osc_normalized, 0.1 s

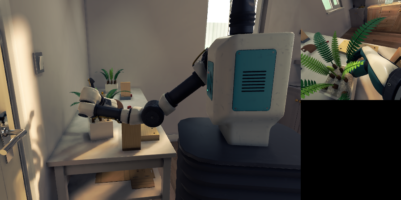R 534 -432 918, 31 -63 -71, -90 -44 -1, 7, tips 15 34 124, 24 56 126, 6 56 125, -10 43 56, -22 42 51. Base. Camera 202 618 1269, 9 -96 -26, -100 -10 1

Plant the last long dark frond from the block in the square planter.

[-0.005, 0.003, -0.017, 0.000, 0.000, 0.000, 1.00, 0.000, 0.000, 0.000, 0.000, 0.000, 0.000, 0.000, 0.000, 0.000, 0.000, 0.000, 0.000, 0.000, 0.000, 0.000, 0.000, 0.000, 0.000]
